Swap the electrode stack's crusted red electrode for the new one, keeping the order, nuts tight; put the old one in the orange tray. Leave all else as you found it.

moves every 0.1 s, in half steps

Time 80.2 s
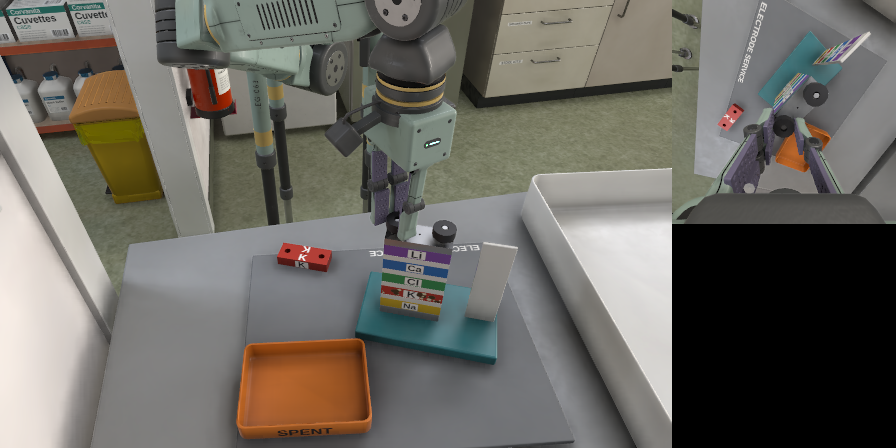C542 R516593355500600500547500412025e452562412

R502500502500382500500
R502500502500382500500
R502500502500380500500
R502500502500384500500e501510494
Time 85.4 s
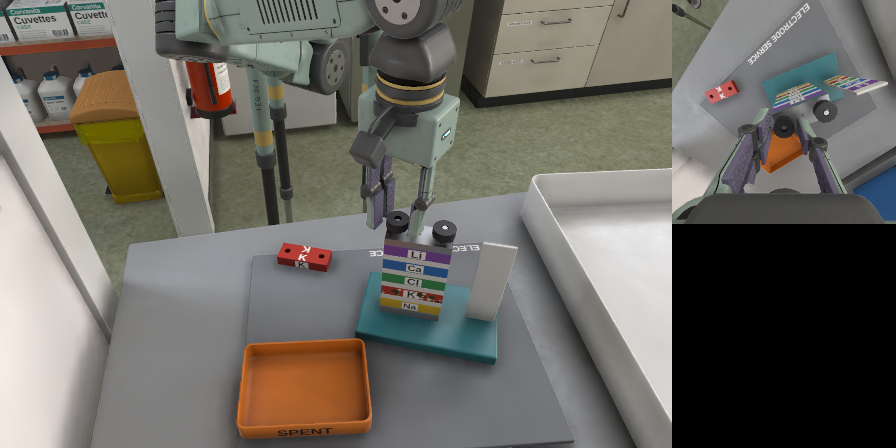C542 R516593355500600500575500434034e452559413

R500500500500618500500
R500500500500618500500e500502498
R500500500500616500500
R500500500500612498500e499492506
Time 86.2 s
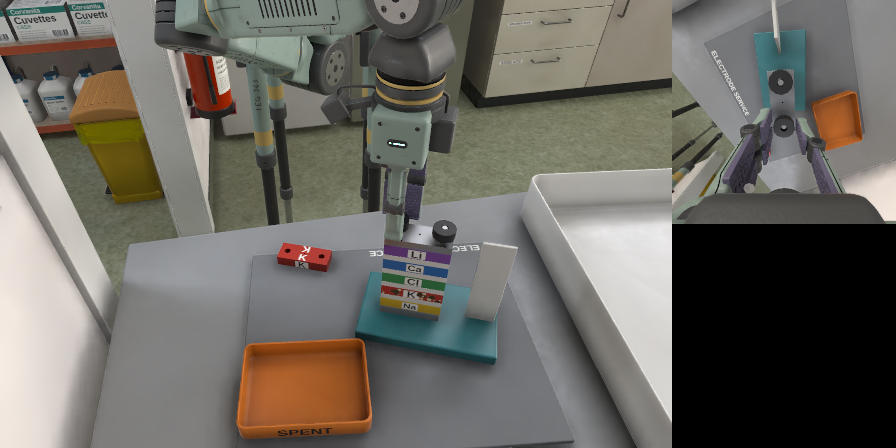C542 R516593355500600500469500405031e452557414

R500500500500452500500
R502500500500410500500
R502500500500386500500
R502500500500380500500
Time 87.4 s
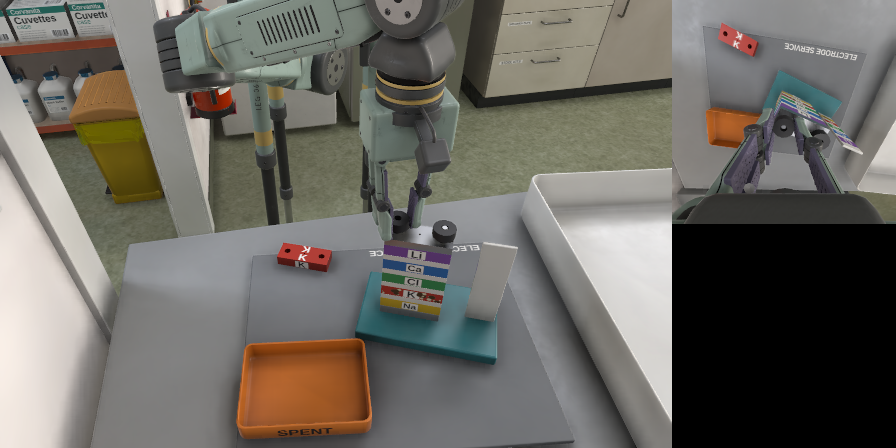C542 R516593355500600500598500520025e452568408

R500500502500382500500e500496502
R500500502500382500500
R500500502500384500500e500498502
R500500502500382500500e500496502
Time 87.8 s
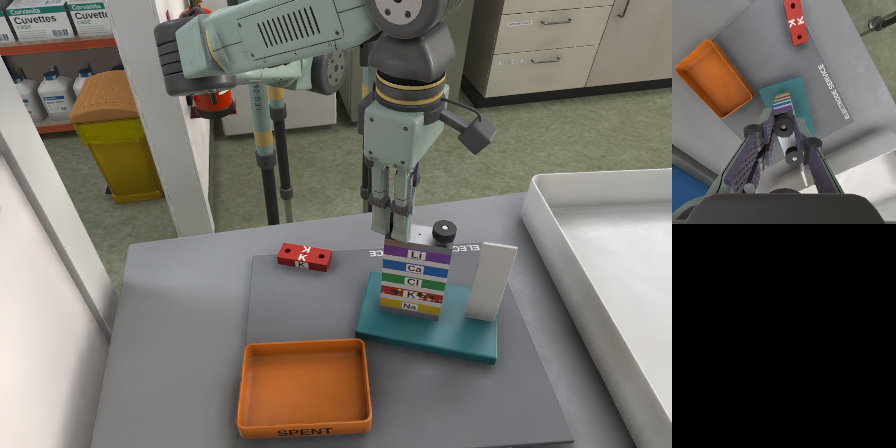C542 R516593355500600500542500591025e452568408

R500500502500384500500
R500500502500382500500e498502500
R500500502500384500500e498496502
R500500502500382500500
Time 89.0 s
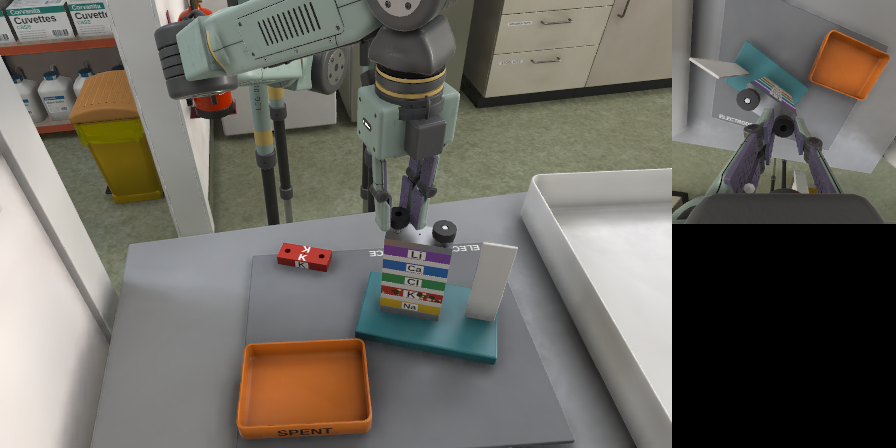C542 R516591356500600500412500453025e453570407

R500498500500430500500
R500498500500470500500
hold
hold
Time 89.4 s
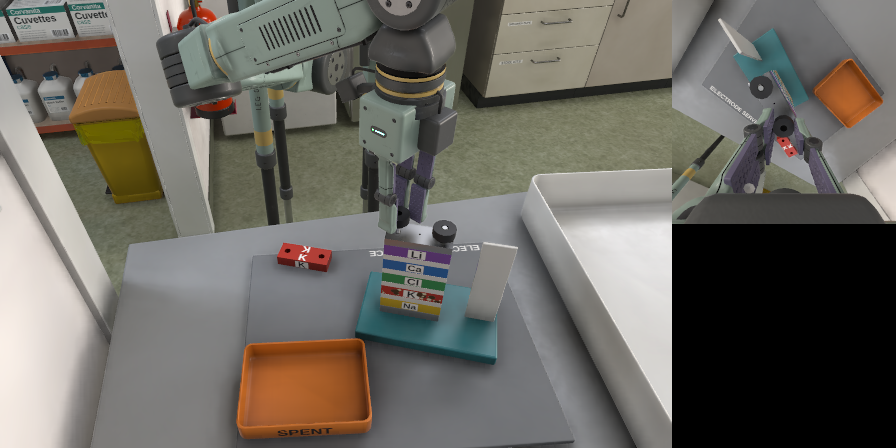C542 R516591355500600500431500428025e453571406

R500488500e503482506
R498474502500502500500e505470511
R489470505500516500500e498470514
R475474507500532500500e486478516
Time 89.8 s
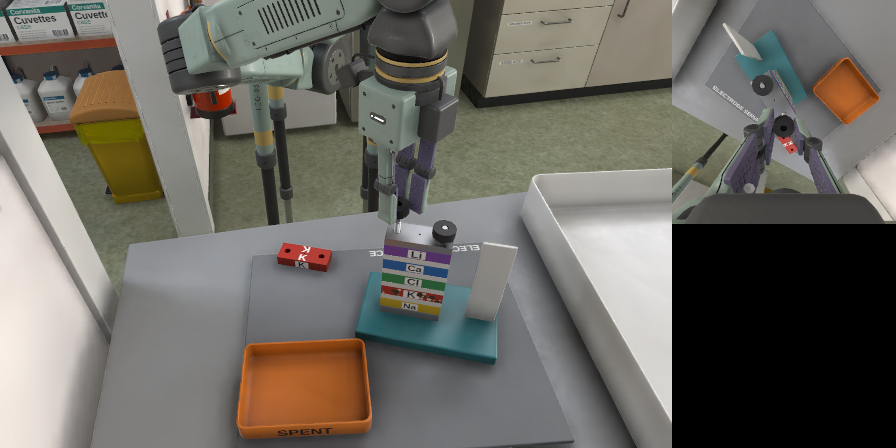C542 R515587356500600500428500431025e453567408

R450486512500540500500e463488526
R427496519500542500500
R410508523500542500500
R413522521502540500500
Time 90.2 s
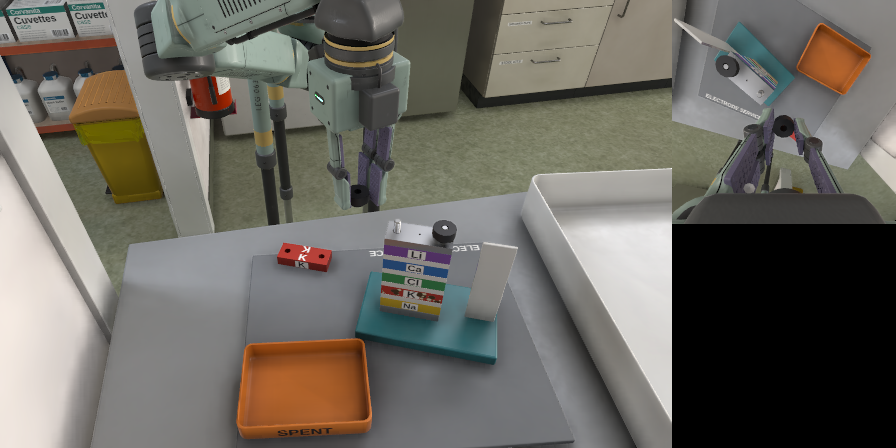C542 R502586359500600499411500455025e442565415

R429546517502542500500
R448568514502542500500
R467592508502542500500
R479608503500542500500
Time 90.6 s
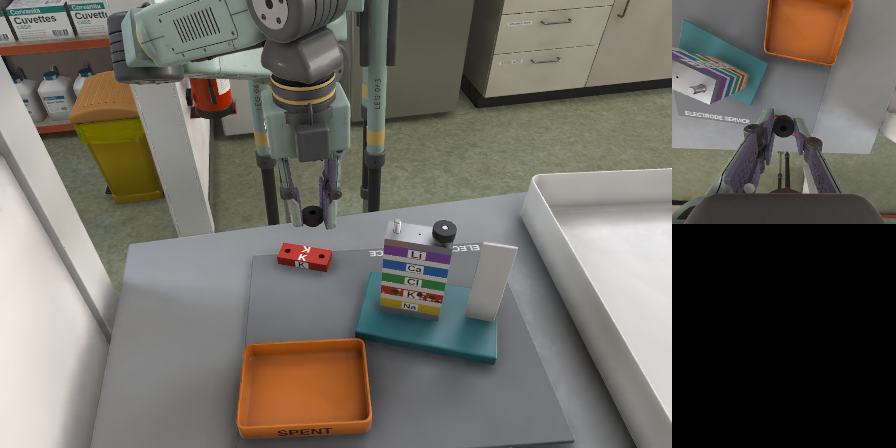C542 R490598362500600500401500483025e430571421

R486616502500542500500
R489612505500540500500
R492604503500540498500
R496588501500540500500
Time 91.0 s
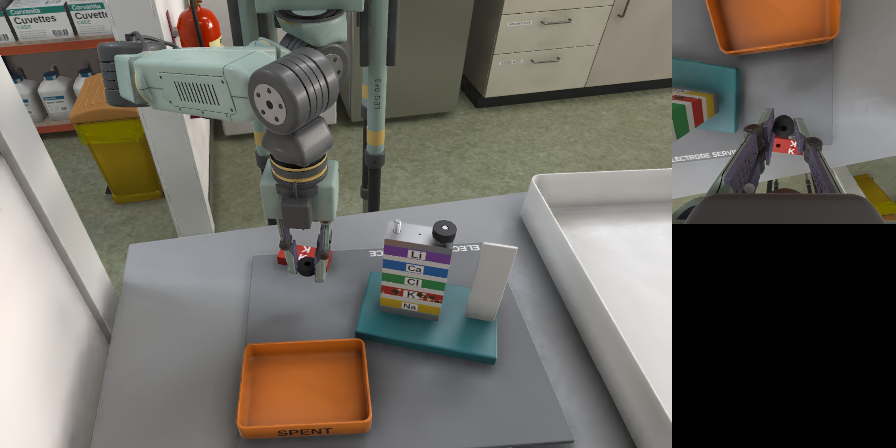C542 R488619363500600500400500509025e423581423

R498564500500534500500
R500542500500526500500
R500524500500516500500
R500512500
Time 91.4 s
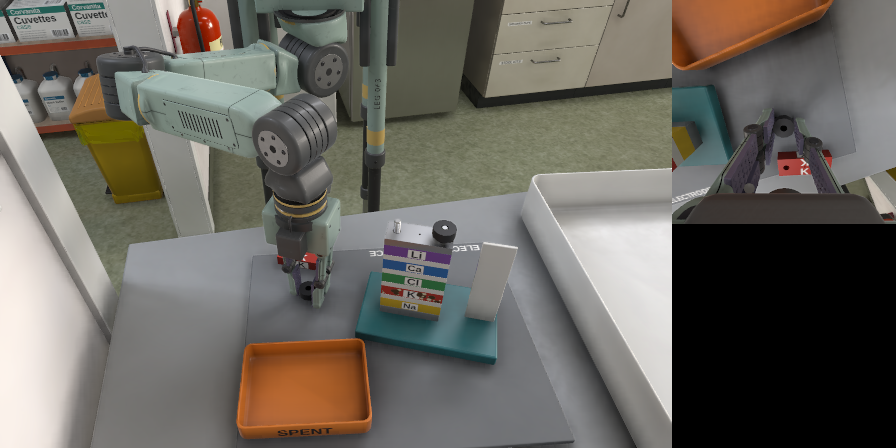C542 R487632363500600500405500532025e422585423

R500506500
hold
hold
R498500500500500500511
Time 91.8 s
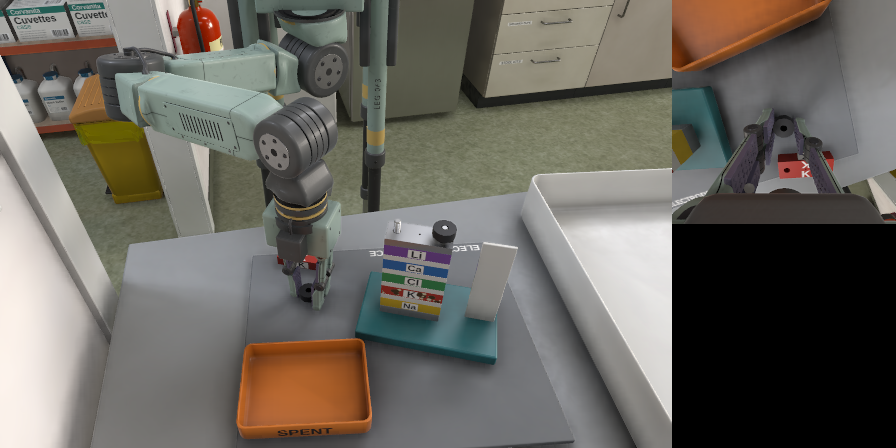C542 R487633363500600500405500532025e422585423

hold
R500500500
hold
hold
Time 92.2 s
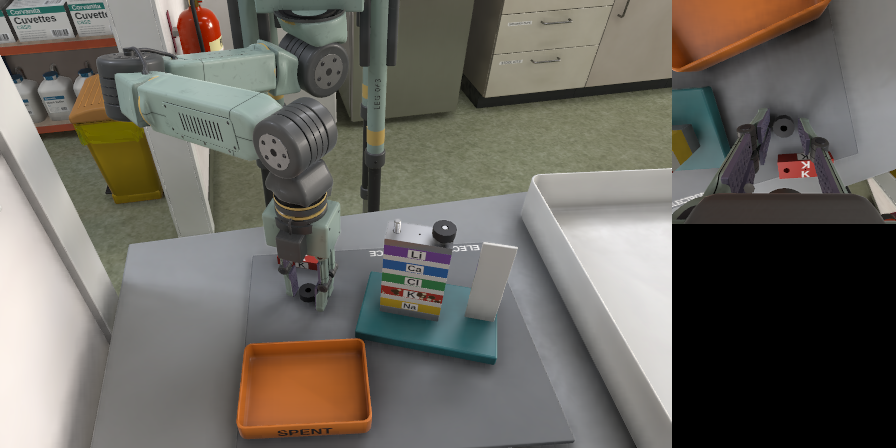C542 R487633363500600500405500532036e422585423

hold
R500482500500516500500
R500462500500532500500
R502432498500542500500
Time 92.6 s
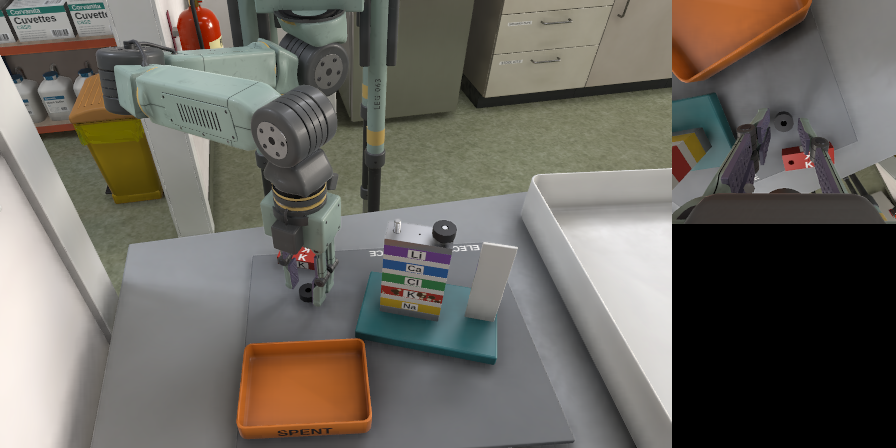C542 R487629363500600500409500542036e422583423

R504412499500542500500
R510396497500542500500
R517392496500540500500
R525392495500540500500e540430499
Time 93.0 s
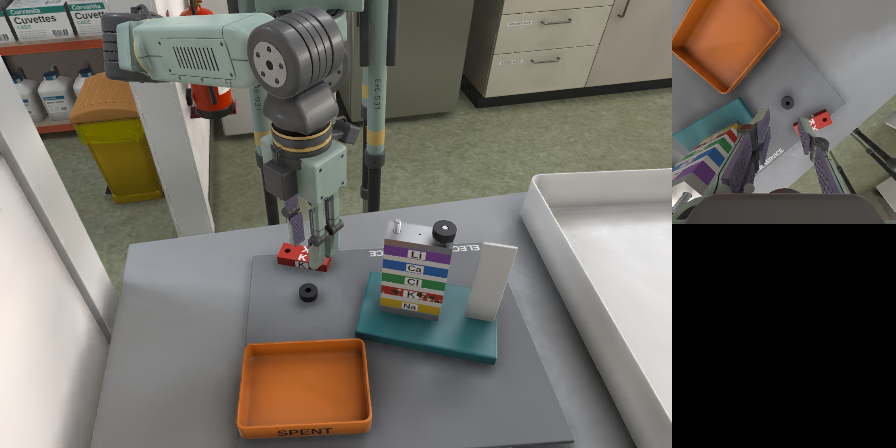C542 R490606362500600500428500570036e427571423

R531396494500540500500
R546410490500540500500
R563426484500542500500
R583452478500542500500
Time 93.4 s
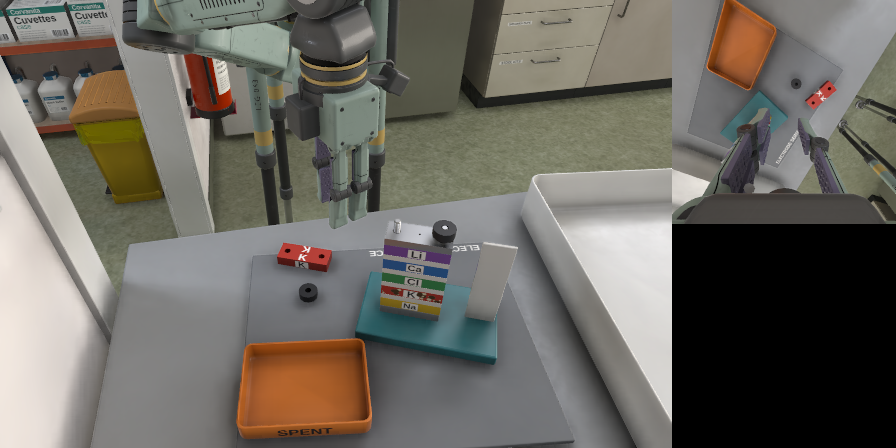C542 R500588359500600500452500588036e439559421

R600470474500542500500e588482457
R604490475500540500500e587504450
R604500475500540500500e586506456
R590506477498542500500
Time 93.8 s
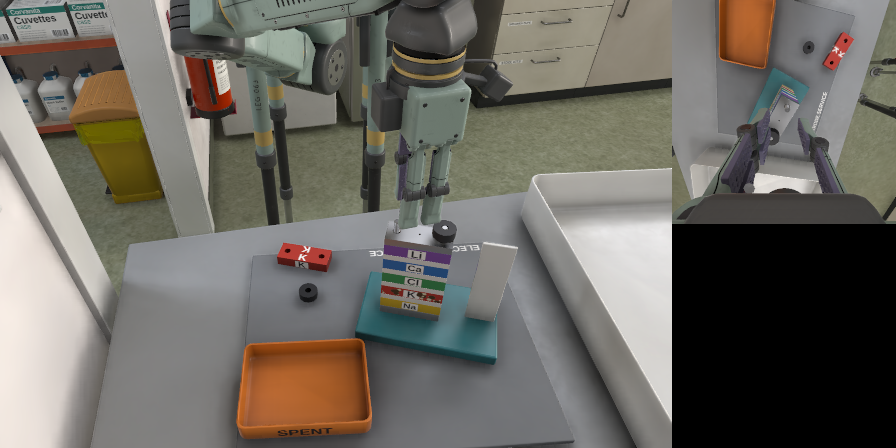C542 R519586355500600501476499597036e457557412

R567508482498542500500
R537518491498540500500
R519528494498540500500
R506534499498534500500
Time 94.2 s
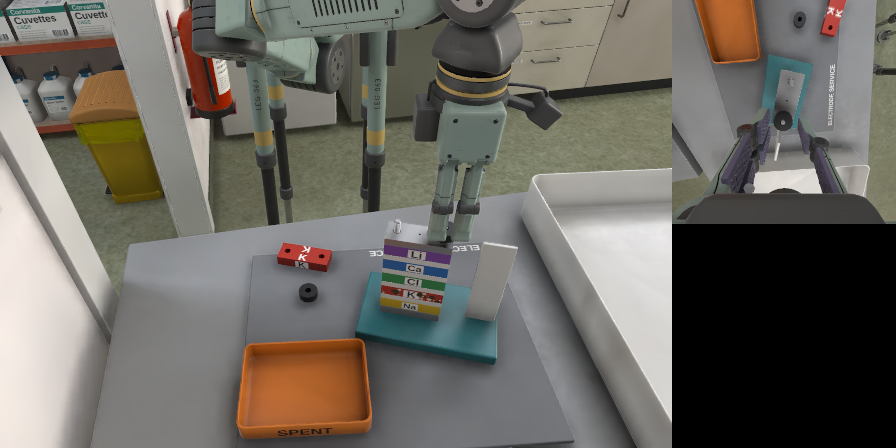C542 R529590352500600500508500600036e465557409

R500532500500528498500e487516494
R500520500500516498500e489516493
hold
hold
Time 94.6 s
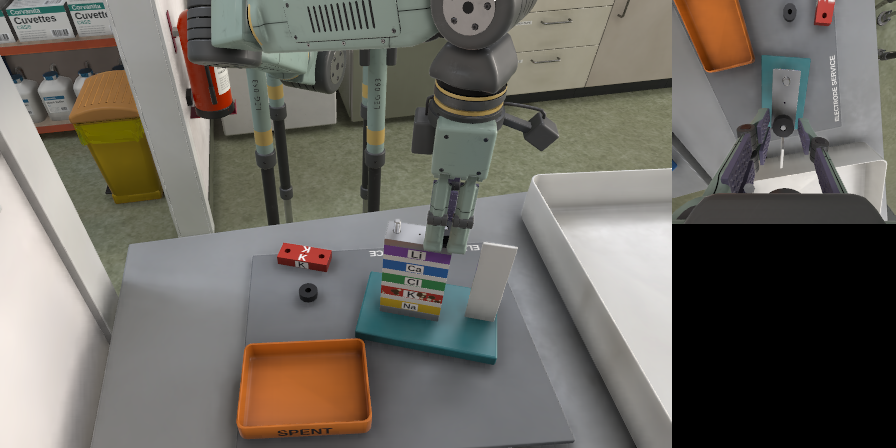C542 R529594352500600500518500598036e463559408

hold
R498500500500518500500
R498500500500536500500
R500500500500530500500
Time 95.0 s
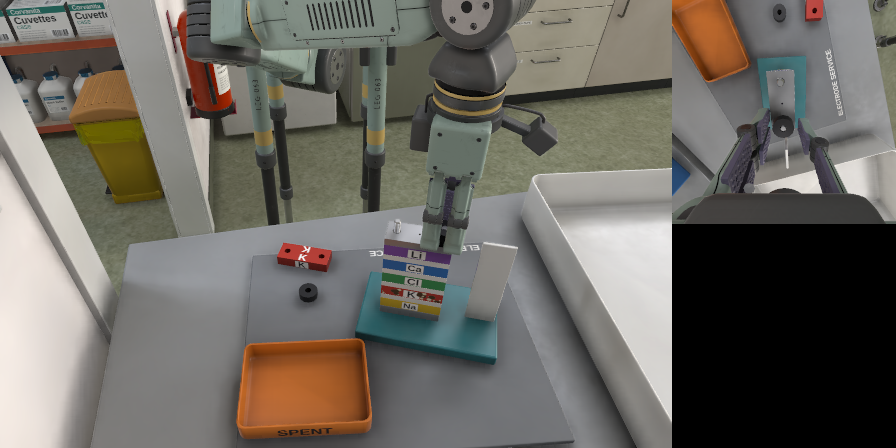C542 R529594352500600500533500595036e463558409

hold
hold
hold
R500500500500500500478
hold
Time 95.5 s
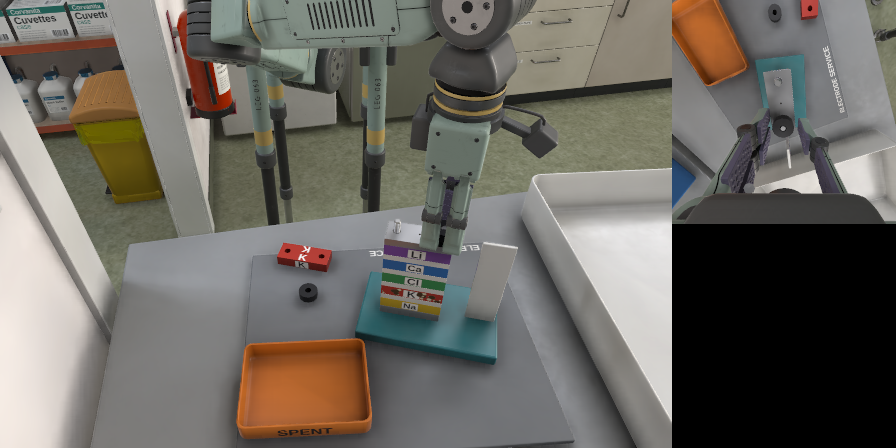C542 R529594352500600500535500594035e463558409

hold
hold
hold
hold
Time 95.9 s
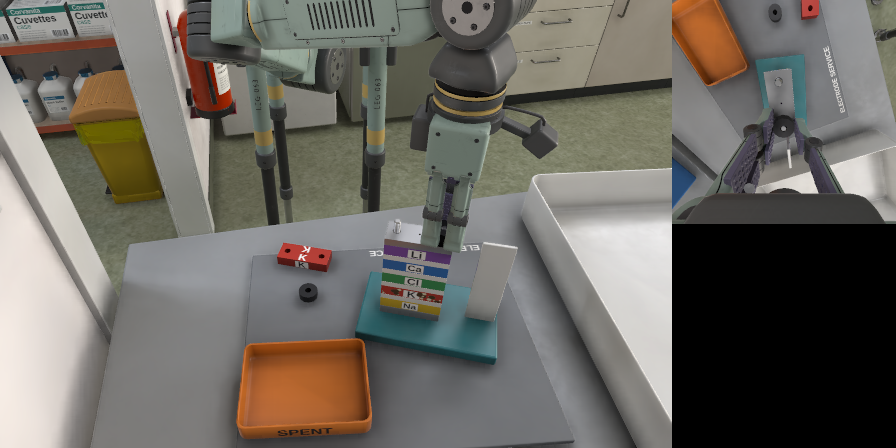C542 R529594352500600500535500594025e463558409

hold
hold
hold
hold
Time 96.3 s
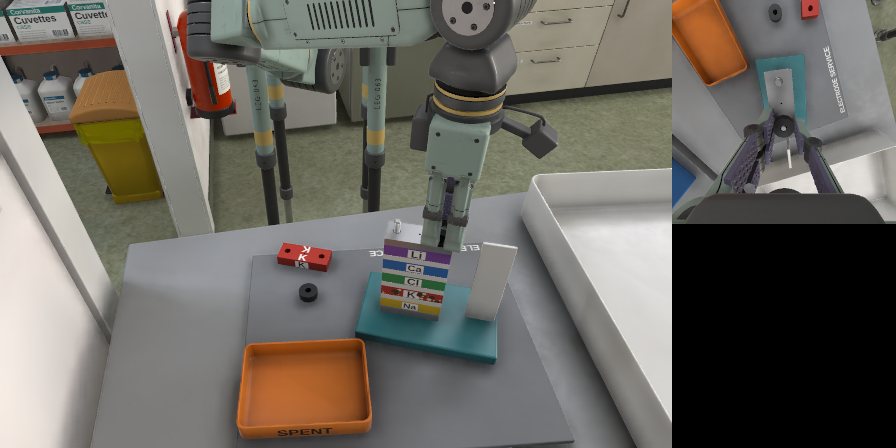C542 R529594352500600500535500594025e463558409

R500500502500458500500
R500500502500414500500
R500500502500392500500
R500500502500388500500
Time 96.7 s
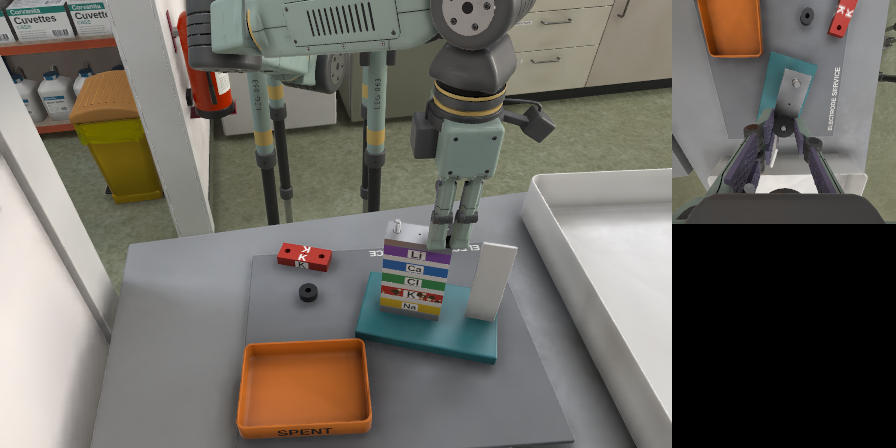C542 R529594352500600500488500599025e463561407

R500500500500392500500
R500500500500392500500
R500500500500392500500
R500500500500392500500
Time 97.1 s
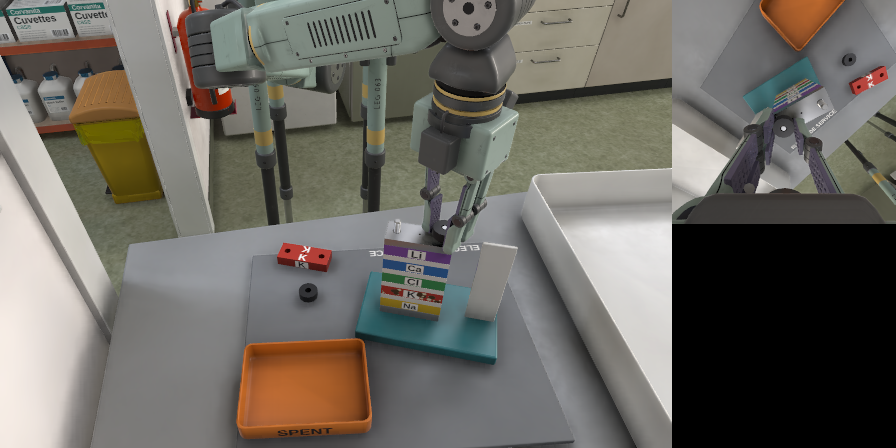C542 R529594352500600500422500563025e463565405

R500500500500392500500
R500500500498392500500
R500500500498392500500
R500498500500390500500
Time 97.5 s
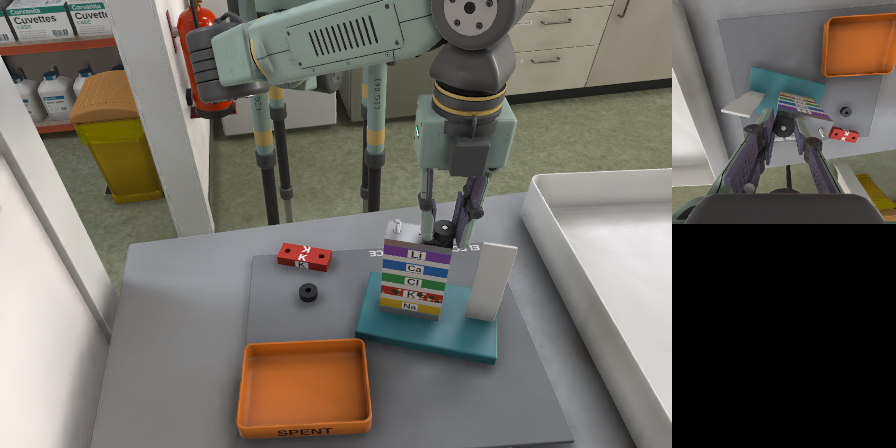C542 R529594352500600500400500492025e464569403

R500500500500392500500
R500500500500398500500
R502500500500436500500
R502500500500472500500
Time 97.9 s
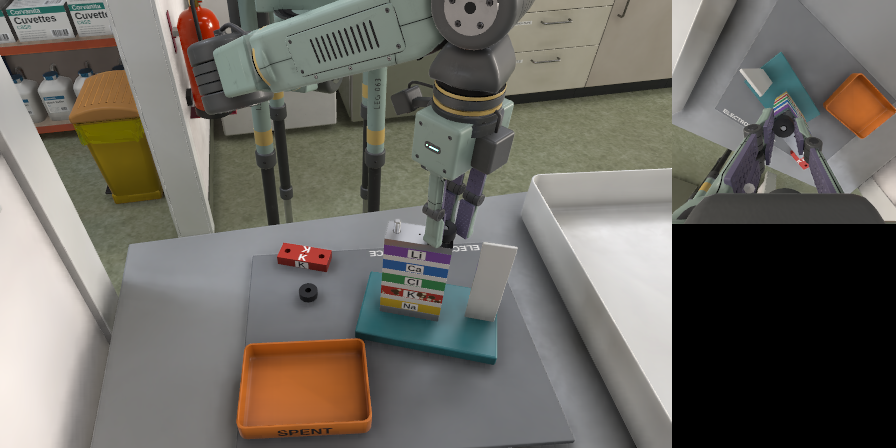C542 R529594352500600500426500433025e464571402

hold
hold
R500500500500502500510
R500500500500510500509
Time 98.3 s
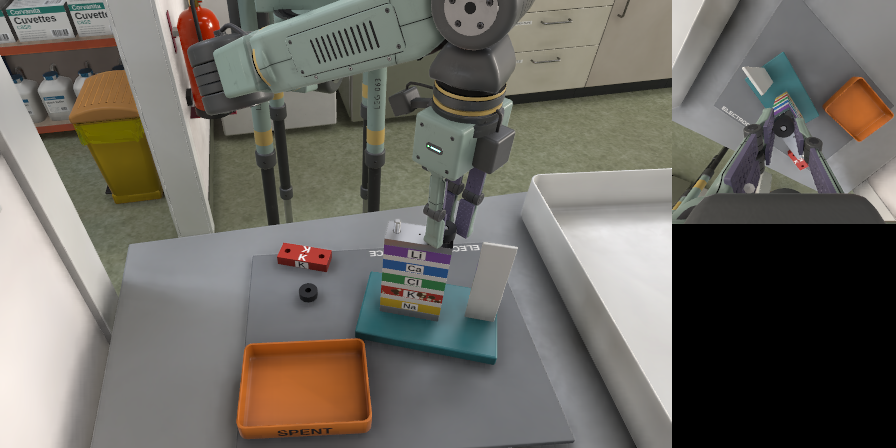C542 R529594352500600500427500431025e464571402

R500500500500548500500
R500500500500588500500
R500500500500612500500
R500500502500616500500
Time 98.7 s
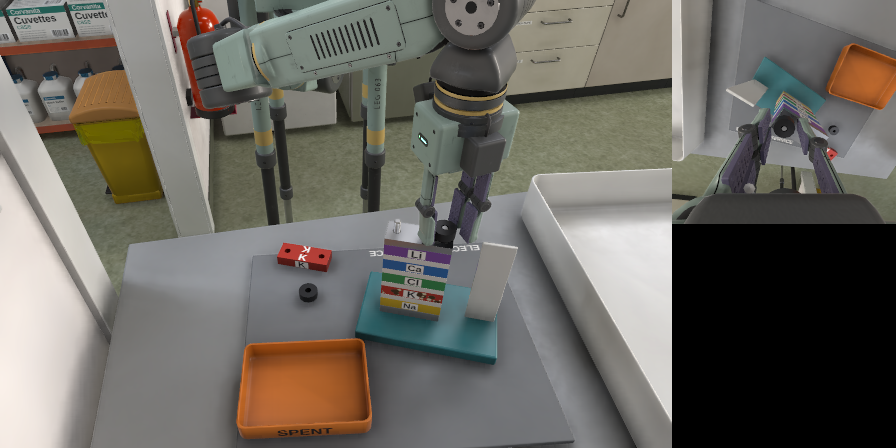C542 R529594352500600500406500466034e464569403

R500498500500616500500
R500500500500618500500
R498500500500620500500
R500500502500616500500
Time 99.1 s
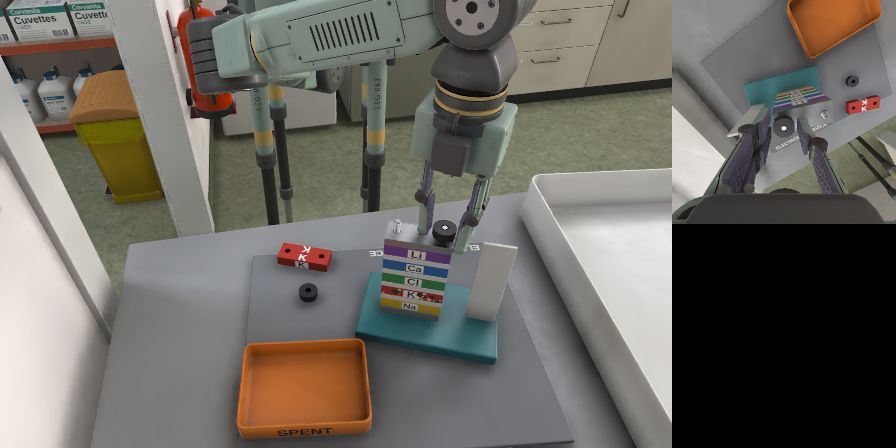C542 R529594352500600500412500547034e463566405

R500500500500616498500
R500500500500614498500
R500500500500616500500
R500500500500616500500
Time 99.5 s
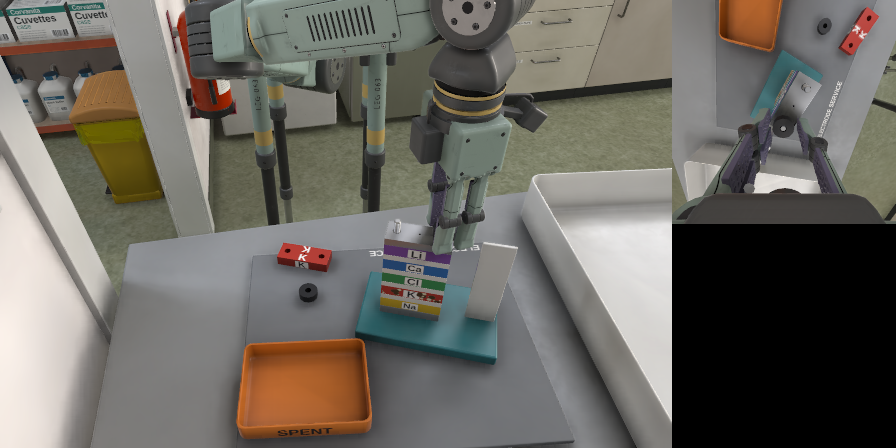C542 R529594352500600500484500599034e463562407

R502498500500618500500
R500500500500618500500e501488508
R500500500500618500500
R500500500500616500500e500500500
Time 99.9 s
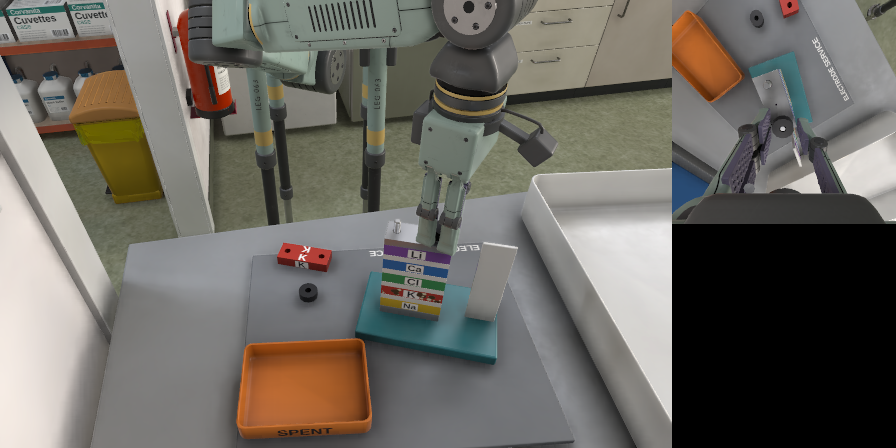C542 R529594352500600500562500578034e463559409

R500498500500618500500e498504498
R500500500500616500500
R500502498500616500500e500504498
R500500500500616500500
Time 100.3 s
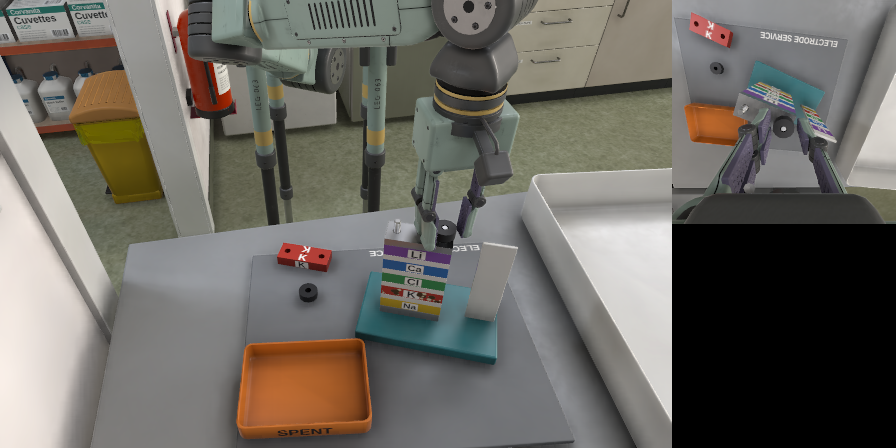C542 R529594352500600500600500506034e463559409

R500500500500616500500e500502498
R500498500500618500500e500500500
R500500500500614500500e500500500
R500502498500618500500e500504498
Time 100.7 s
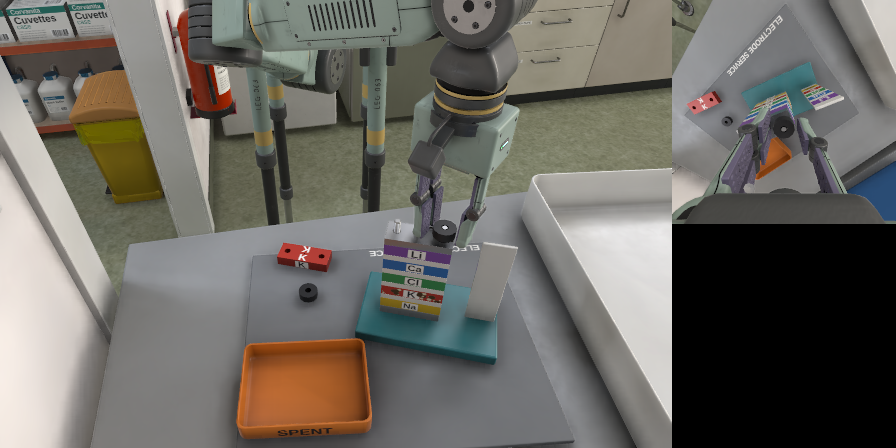C542 R529594352500600500573500431034e463559409

R500500500500618500500
R500500500500616500500
R498498500500618500500e501490506
R500500500500610500500e500502498
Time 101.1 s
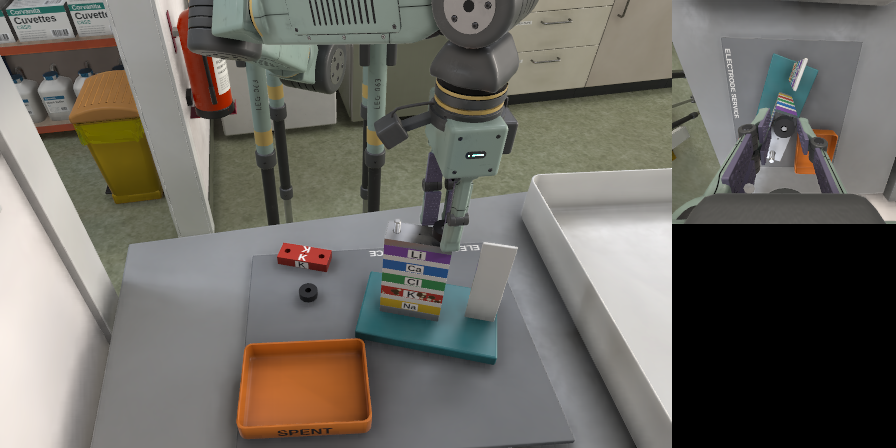C542 R529594352500600500498500400034e464557410

R500502500500570500500
R500500500500528500480
hold
R500500500500490500500
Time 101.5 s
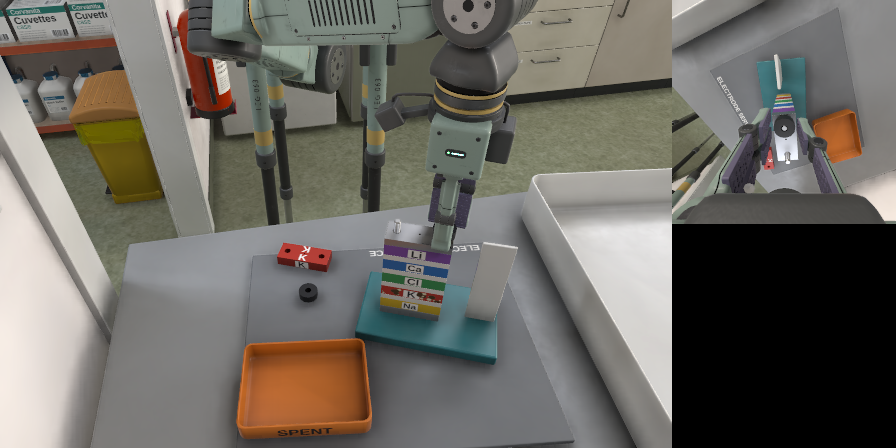C542 R529594352500600500467500406031e464557410

R500500500500452500500
R502500500500410500500
R502500500500386500500
R502500500500380500500
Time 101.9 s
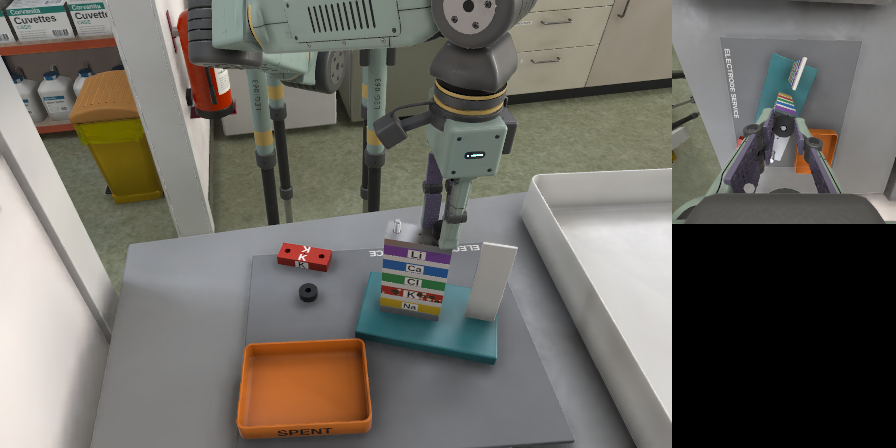C542 R529594352500600500518500402025e463560408

R502500502500380500500
R502500502500382500500
R502500502500382500500
R502500502500382500500e502526486
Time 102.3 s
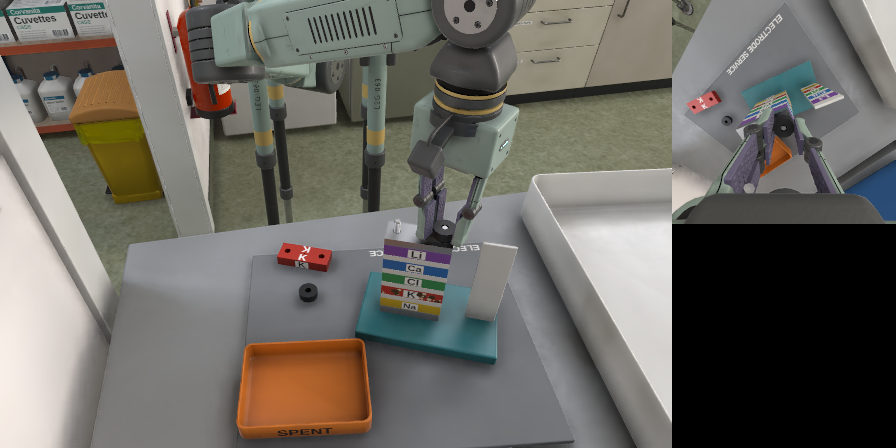C542 R529594352500600500585500447025e463564406

R502500502500380500500
R500500502500380500500
R500500502500380500500
R500500502500380500500e502506496
